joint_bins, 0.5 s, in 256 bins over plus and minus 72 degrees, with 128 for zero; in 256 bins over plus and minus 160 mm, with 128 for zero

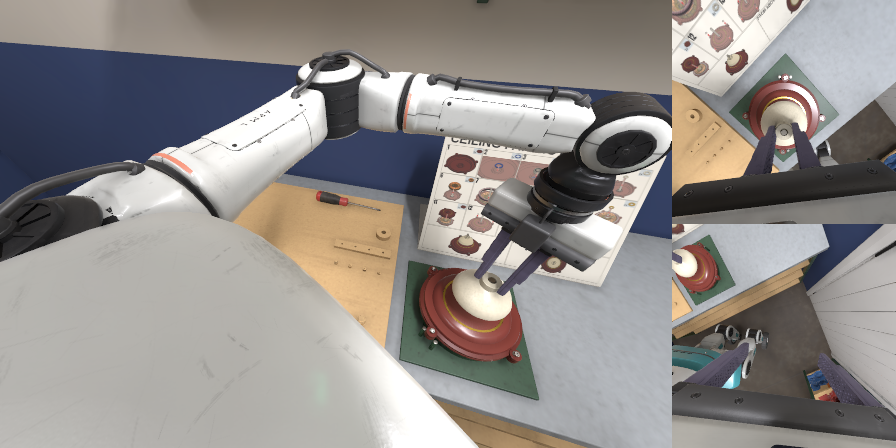R joints 18 132 14 105 -40 107 -159, 272 -379 430, 0 0 -100, 0 -100 0, 128. L joints 95 20 -90 89 94 -92 67, 476 58 158, 0 0 -100, -3 -100 0, 30. Torso joints 357. Base. Head 49 46. Camera 122 61 527, 45 53 -72, 76 -65 0

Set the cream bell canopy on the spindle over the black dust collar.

128 128 128 128 128 128 128 255 125 128 126 128 125 131 128 89 128 128 128 128 128 128
